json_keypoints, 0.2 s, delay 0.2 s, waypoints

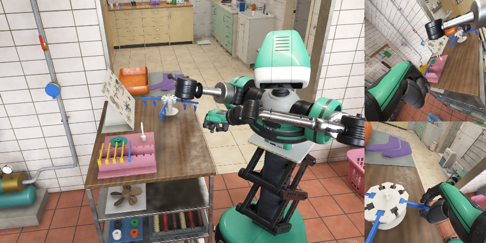R 5 -664 99, 4 -28 -96, -97 -23 3, 14, tips 15 32 124, 24 61 125, 7 62 125, -10 41 64, -21 40 58. L 453 -80 305, 0 -36 -93, -2 93 -36, 0, tips 21 -44 80, 17 -48 124, 6 -44 74, -10 -40 66, -22 -39 60. Base. Camera 1230 525 907, -62 -61 -49, -69 72 -4
{"right": {"points": [-0.1, -630.8, 214.2, 21.1, -660.1, 98.5, -12.0, -668.0, 99.4], "thumb": [14.8, 32.4, 124.2], "index": [23.7, 61.4, 125.1], "middle": [6.5, 61.5, 125.5], "ring": [-9.8, 41.1, 64.3], "little": [-21.5, 39.6, 58.4]}, "left": {"points": [453.1, -36.8, 417.1, 452.7, -70.5, 301.5, 453.0, -89.2, 308.7], "thumb": [20.7, -43.9, 80.3], "index": [17.2, -47.6, 124.5], "middle": [5.8, -43.7, 74.3], "ring": [-9.9, -40.0, 66.4], "little": [-22.1, -38.6, 59.7]}, "base": [0.0, 0.0, 0.000]}

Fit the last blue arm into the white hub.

{"right": {"points": [14.1, -631.2, 264.2, 35.4, -660.4, 148.5, 2.0, -668.4, 149.4], "thumb": [15.0, 31.9, 124.2], "index": [23.9, 60.6, 125.2], "middle": [6.9, 61.0, 125.4], "ring": [-9.8, 40.1, 65.3], "little": [-20.6, 39.5, 57.6]}, "left": {"points": [452.8, -36.4, 417.7, 452.4, -70.1, 302.1, 452.7, -88.8, 309.3], "thumb": [20.6, -44.3, 80.2], "index": [17.5, -48.3, 124.4], "middle": [5.9, -43.1, 74.5], "ring": [-9.9, -40.0, 66.3]}, "base": [0.0, -0.1, 0.000]}
